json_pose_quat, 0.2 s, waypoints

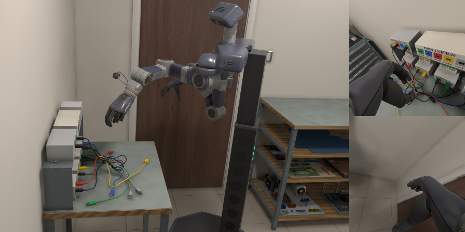R 390 -279 133, 0 0 -100, 100 0 0, 96, tips 15 -12 123, 21 106 124, 4 106 125, -13 107 122, -28 104 102. L 430 459 233, 28 -2 -96, -8 -100 0, 26, tips 15 -26 124, 23 -67 125, 6 -67 125, -10 -40 66, -21 -39 59. Base. Camera -224 1760 834, 26 -90 -36, -95 -30 8
{"right": {"position": [0.390, -0.279, 0.133], "rotation": [0.000, -0.707, -0.707, -0.001], "gripper": 0.096, "thumb": [0.015, -0.012, 0.123], "index": [0.021, 0.106, 0.124], "middle": [0.004, 0.106, 0.125], "ring": [-0.013, 0.107, 0.122], "little": [-0.028, 0.104, 0.102]}, "left": {"position": [0.430, 0.459, 0.233], "rotation": [0.004, 0.989, -0.040, 0.143], "gripper": 0.026, "thumb": [0.015, -0.026, 0.124], "index": [0.023, -0.067, 0.125], "middle": [0.006, -0.067, 0.125], "ring": [-0.010, -0.040, 0.066], "little": [-0.021, -0.039, 0.059]}, "base": [0.000, 0.000, 0.000]}

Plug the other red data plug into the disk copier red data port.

{"right": {"rotation": [0.001, -0.707, -0.707, -0.001]}, "left": {"position": [0.445, 0.433, 0.229], "rotation": [0.013, 0.985, -0.116, 0.131], "gripper": 0.012, "thumb": [0.016, -0.033, 0.123], "index": [0.023, -0.063, 0.124], "middle": [0.006, -0.063, 0.124], "ring": [-0.010, -0.041, 0.065]}}
